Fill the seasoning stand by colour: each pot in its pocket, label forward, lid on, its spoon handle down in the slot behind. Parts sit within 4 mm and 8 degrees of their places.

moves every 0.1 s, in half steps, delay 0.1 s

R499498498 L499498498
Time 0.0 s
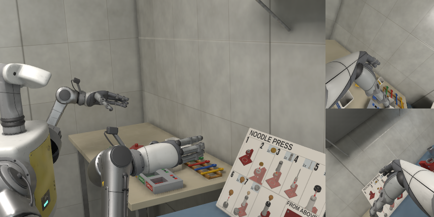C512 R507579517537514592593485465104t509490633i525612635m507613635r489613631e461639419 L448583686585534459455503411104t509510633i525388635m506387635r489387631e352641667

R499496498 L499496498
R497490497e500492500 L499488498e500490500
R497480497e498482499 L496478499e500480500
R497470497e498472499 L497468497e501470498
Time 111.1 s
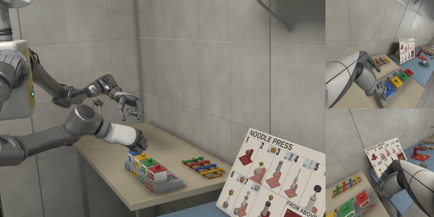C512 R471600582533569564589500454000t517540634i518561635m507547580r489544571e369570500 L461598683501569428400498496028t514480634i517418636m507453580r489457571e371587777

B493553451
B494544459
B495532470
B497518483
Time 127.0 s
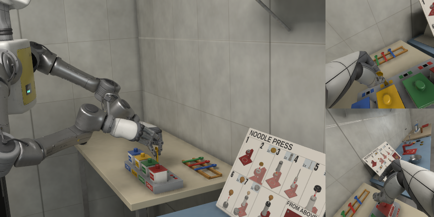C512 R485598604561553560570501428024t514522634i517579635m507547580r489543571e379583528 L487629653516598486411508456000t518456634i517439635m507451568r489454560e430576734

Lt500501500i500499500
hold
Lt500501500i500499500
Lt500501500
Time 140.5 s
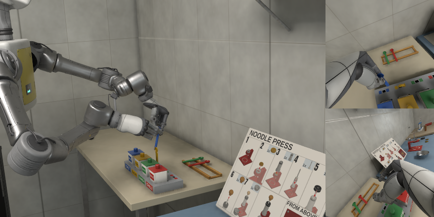C512 R488600626560553560570501429024t514522634i516579635m507547580r489543571e397588540 L489613669493595471417478449000t517459634i518442636m507451568r489453560e431565751

L458522508523510473500t501488496
L462524510519508477500t501489496
L473526507513506483500t501489496
L484526504507504492500t501489496
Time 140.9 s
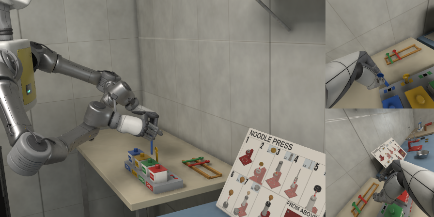C512 R488600626560553560570501429024t514522634i516579635m507547580r489543571e397588540 L482618671507598484412499452000t517459634i518442636m507451568r489453560e430568752

L493518502t501489496
Lt501488496
L498500501500500500500t501488496
Lt501489496
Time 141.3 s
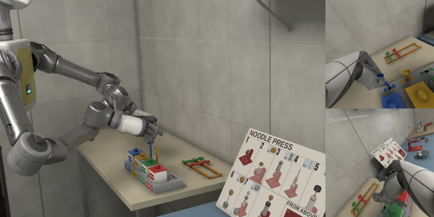C512 R488600626560553560570500429024t514522634i516579635m507547580r489543571e397588540 L481621671509599486412502453000t517459634i518442636m507451568r489453560e428571752

Lt501489496
L493500502499500498500t501489496
L491502502t501488497
L490504499499498498500t501488497
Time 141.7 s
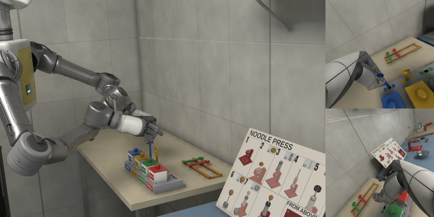C512 R488600626560553560570500429024t514522634i516579635m507547580r489543571e397588540 L480622671510598485412502453000t517460634i518442636m507451568r489453560e428571752

L490504499499498498500t501488497
L492506500499500498500t501488496
L496506501t501488496
L498508501t501488496
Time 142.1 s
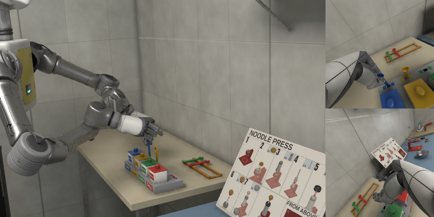C512 R488600626560553560570500429024t514522634i516579635m507547580r489543571e397588540 L479623671512598485412503453000t517459634i518442636m507451568r489453560e427573752

L498510501t501489496
L498510501t501489496e500498500
L498508501t501489496
L499508504t501489496
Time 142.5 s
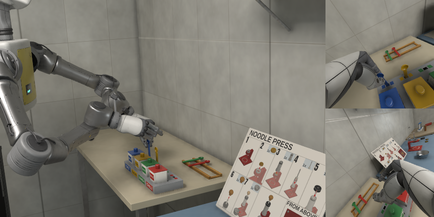C512 R488600626560553560570500429024t514522634i516579635m507547580r489543571e397587540 L479625670512598485412503453000t517459634i518442636m507451568r489453560e427573752

L498508501501500498500t501489496
L499508502501500496500t501489496
L499508502502500494500t501489497
L499508502502500494500t501488497
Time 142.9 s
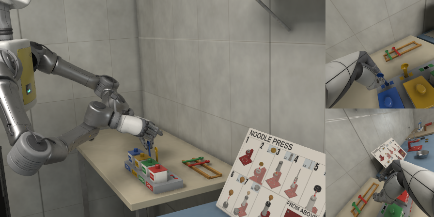C512 R488600626560553560570500429024t514522634i516579635m507547580r489543571e397587540 L480627671513598485412505453000t517459634i518442636m507451568r489453560e426574752

L499508502502500494500t501488497
L499510504501500496500t501488496
L499508504t501489496
L497506503t501489496
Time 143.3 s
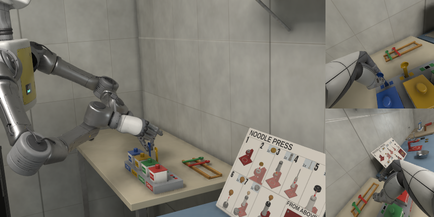C512 R488600626560553560570500429024t514522634i516579635m507547580r489543571e397587540 L480629671517598486412509453000t517459634i518442636m507451568r489453560e426576751

Lt501489496
Lt501489496
Lt500489497
L499498502500500500500t500489497
Lt500489497
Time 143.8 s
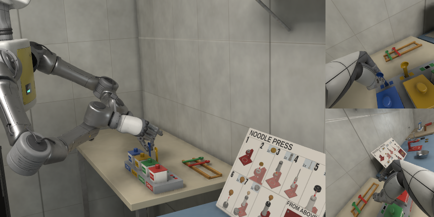C512 R488600626560553560570500429024t514522634i516579635m507547580r489543571e397587540 L480629671517598486412509453000t517459634i518442636m507451568r489453560e426576751

Lt501489496
Lt501489496
Lt501489496
L498498501t501489497
Lt501489497
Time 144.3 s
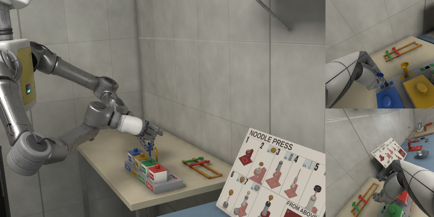C512 R488600626560553560570500429024t514522634i516579635m507547580r489543571e397587540 L480629671517598486412509453000t517459634i518442636m507451568r489453560e426576751

Lt501489497
Lt501489496
Lt500491498i501509497
L498502501t500497499i500503499
L497506503t500501500i500499500
hold
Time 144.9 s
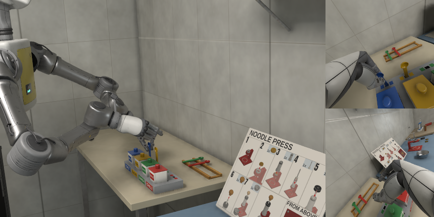C512 R488600626560553560570500429024t514522634i516579635m507547580r489543571e397587540 L480629671517598486412509453000t517460634i518442636m507451568r489453560e426576751

Lt500501500
Lt500501500i500499500
Lt500503500i500497500
Lt499507500i499491499m500501503r500501503
